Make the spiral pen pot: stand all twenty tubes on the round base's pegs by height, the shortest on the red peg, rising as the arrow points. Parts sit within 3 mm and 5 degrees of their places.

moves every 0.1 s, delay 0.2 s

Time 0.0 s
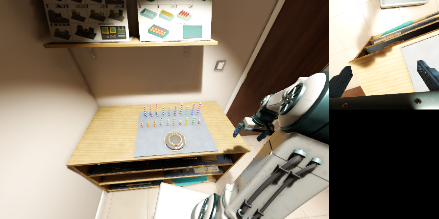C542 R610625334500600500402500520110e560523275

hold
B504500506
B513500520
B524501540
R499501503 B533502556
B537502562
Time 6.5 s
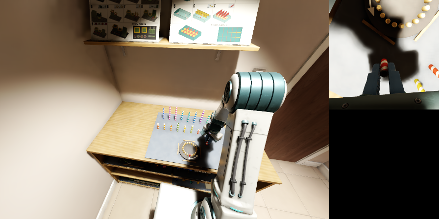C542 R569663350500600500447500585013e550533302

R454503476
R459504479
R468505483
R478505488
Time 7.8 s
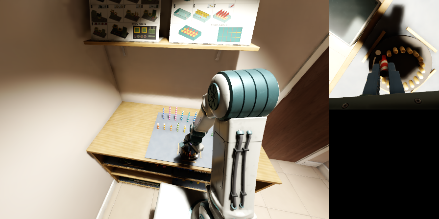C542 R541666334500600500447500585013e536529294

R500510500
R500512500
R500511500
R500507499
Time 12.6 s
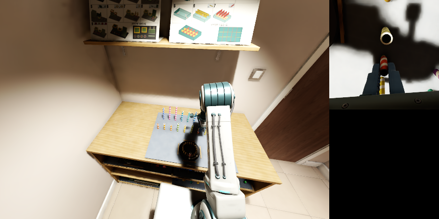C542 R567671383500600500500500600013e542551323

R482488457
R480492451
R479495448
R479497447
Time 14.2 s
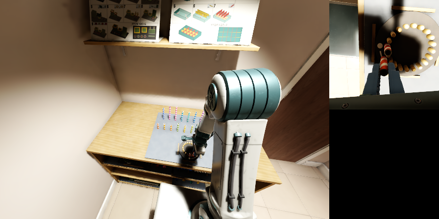C542 R547665332500600500500500600013e535528291

R497501506
R498501504
R499503502
R500505501
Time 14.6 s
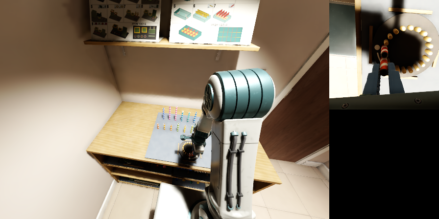C542 R546665334501600500500500600013e534529292

R500507500
R500509500
R500511500
R500512500
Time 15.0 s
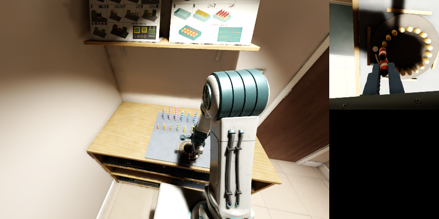C542 R545667334501600500500500600013e533530295

R501507500
hold
R500500500
hold
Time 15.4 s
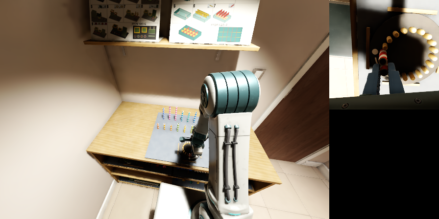C542 R546672334501600500500500600013e534532299

R500500500500500499510
hold
R500500500500500500500
hold
hold
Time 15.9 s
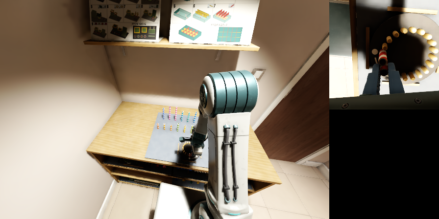C542 R546671334502600500500500600012e533532299

hold
hold
hold
R500491499
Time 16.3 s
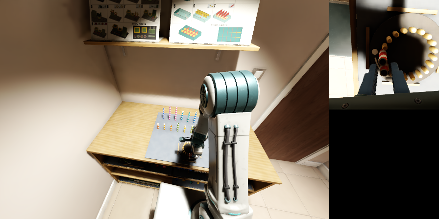C542 R546672334501600500500500600022e534532299

R499482500
R494479505500499500500
R487482513500498500506
R479487523500497500500
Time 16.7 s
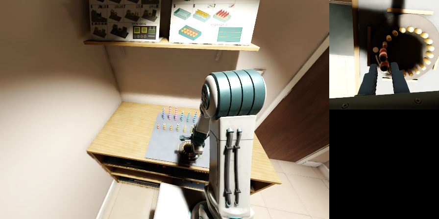C542 R545667335501600500500500600022e533530295

R473491530500496500500
R468494536500495500500
R464496540500494500500
R462498542500494500500
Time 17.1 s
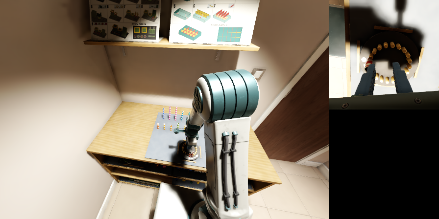C542 R535661345501600500495500600028e528530293

R461499542500494501500
R461499541500495501500
R462499541500495500500
R461500541501494500500
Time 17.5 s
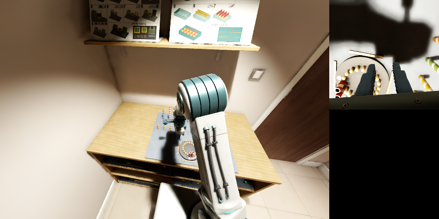C542 R519661362501600500487500599028e520536300

R461501541501494501500
R462503541500494501500
R463504540500494500500
R466506536501495500500
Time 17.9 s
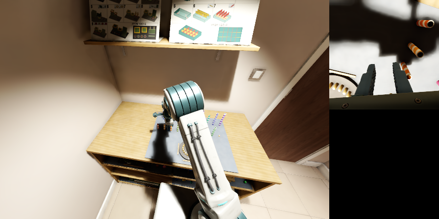C542 R502661379500600500478500598028e512545309

R471507531501496501500
R479508523500497501500
R486508516500497500500
R493505508
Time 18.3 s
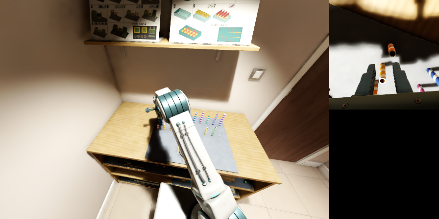C542 R488664393500600500471500596028e506557318

hold
hold
hold
hold
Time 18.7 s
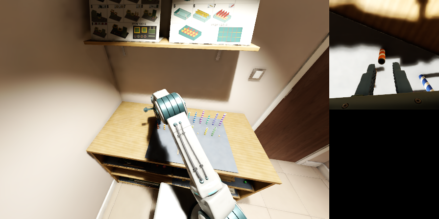C542 R486665396501600500469500595028e504562321

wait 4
R499501498
R498503496
R498509497
R499514498
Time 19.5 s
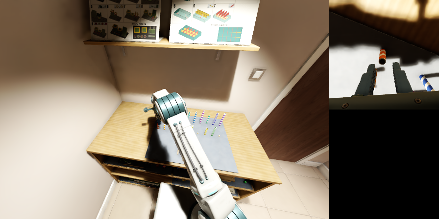C542 R485666396500600500469500595028e504562321

R500517499
R500516500
R500510500
hold
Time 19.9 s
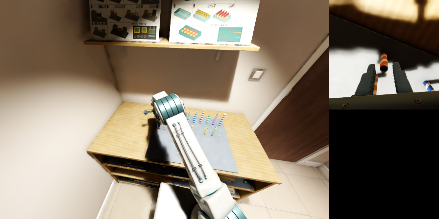C542 R485672395500600500469500595028e503564322

hold
R501499500500500500482
hold
hold
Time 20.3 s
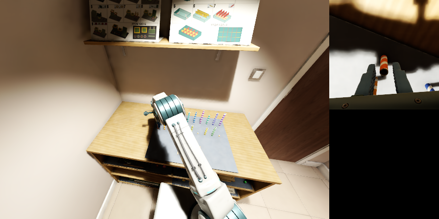C542 R485673395500600500469500595028e503566323

R500500500500500500497
hold
hold
hold
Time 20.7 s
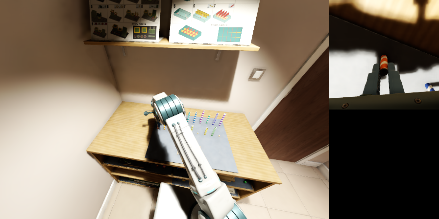C542 R485673395501600500469500595012e503566323

hold
R500491500
R500482499
R505479496
R511481490
R520484484
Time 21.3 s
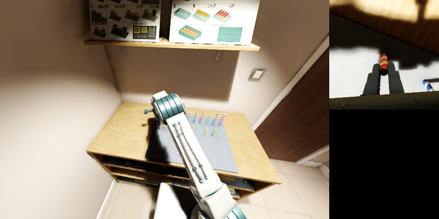C542 R485669395500600500469500595012e503564322

R526486478
R533488474
R537490470
R541493467
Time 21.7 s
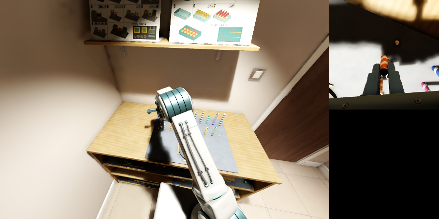C542 R494662388500600500469500595012e507554317

R543494465
R545496465500500500500
R545498464
R544499464
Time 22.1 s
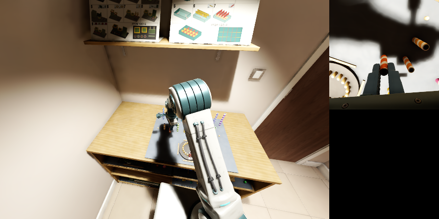C542 R512659374500600500470500595012e516542308

R543500464
R543502464
R542503463
R540504464
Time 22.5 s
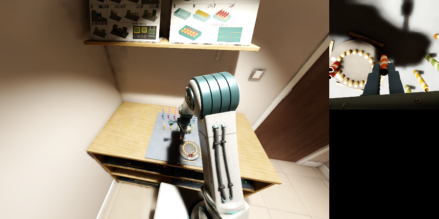C542 R531659359500600501470499595012e526534301

R537505465
R530506467
R522506469
R511506475
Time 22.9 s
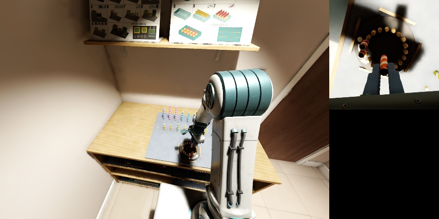C542 R547661344500600501470499595012e535529295

R502506482
R498504490
hold
hold
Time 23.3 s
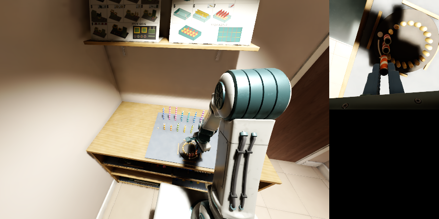C542 R551663335500600500470500595012e539528291

hold
R498501502
R495501504
R495501505
R496501504
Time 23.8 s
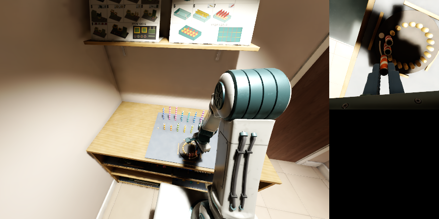C542 R551663335500600500470500595012e538528292

R499502502
R500504500
R500507500
R500510500
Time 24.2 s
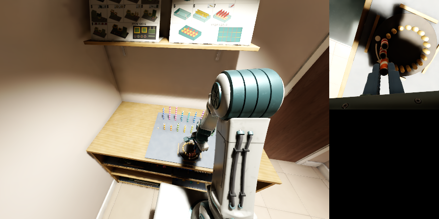C542 R549664336500600500470500595012e537528293

R500512500
R500512500
R500507500
hold
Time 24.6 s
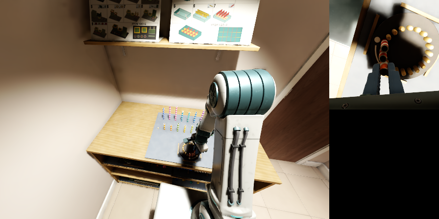C542 R549668336500600500470500595012e538530297

hold
R500500500500500500510
hold
hold
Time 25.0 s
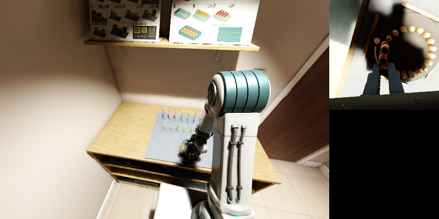C542 R549670336500600500470500595012e538531298

hold
hold
hold
R500490499
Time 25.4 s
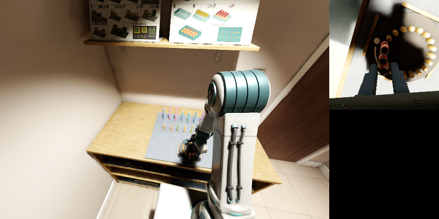C542 R549670336500600500470500595022e538531298

R499480500
R494476508500498500500
R487479519500497500506
R480485531500496500500
